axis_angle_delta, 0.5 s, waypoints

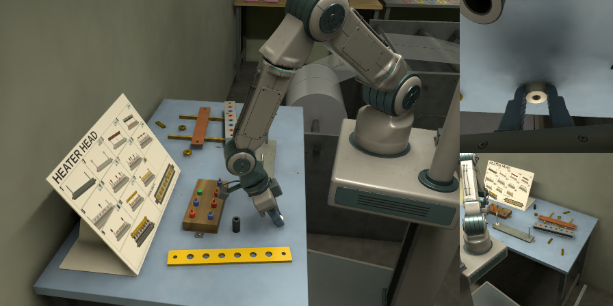R 287 263 17, -41 -20 -89, 42 -91 0, 25. Base. Camera 162 1023 702, 27 -80 -54, -95 -32 -1

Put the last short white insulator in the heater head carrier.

position: 0.5 -1.6 5.9; rotation: 0.73 0.68 0.00 0.5; gripper: 0.0
